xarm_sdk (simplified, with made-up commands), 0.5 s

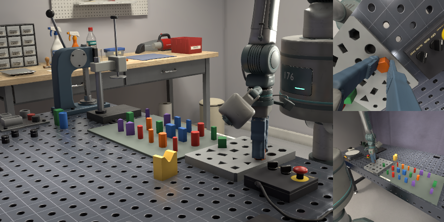R 481 226 43, 1 1 -100, 74 68 2, 25. Base. Camera 1148 1090 425, -41 -88 -24, -90 43 -4
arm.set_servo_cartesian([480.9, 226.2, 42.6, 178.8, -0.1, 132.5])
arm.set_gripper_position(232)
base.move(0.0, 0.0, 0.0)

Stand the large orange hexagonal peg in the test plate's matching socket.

arm.set_servo_cartesian([480.3, 226.0, 40.1, 178.8, 0.0, 132.5])
arm.set_gripper_position(374)
base.move(0.3, -0.1, 0.0)
